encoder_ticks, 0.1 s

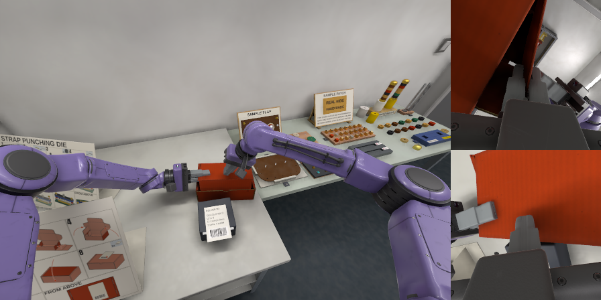R joints 90 35 91 95 -65 -76 83, 553 -24 146, 17 41 -89, 0 -91 -42, 0. L joints 112 24 21 89 90 -67 -22, 565 55 110, 21 -97 -15, 36 -7 93, 8. Torso joints 729. Base. Head -2 42. Camera 134 -3 632, 74 -3 -67, -4 -100 0
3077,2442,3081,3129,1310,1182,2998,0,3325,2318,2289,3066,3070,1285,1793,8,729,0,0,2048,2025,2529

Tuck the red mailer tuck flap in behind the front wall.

3069,2439,3081,3118,1314,1185,2970,0,3324,2323,2284,3060,3061,1274,1804,28,729,0,0,2048,2025,2529
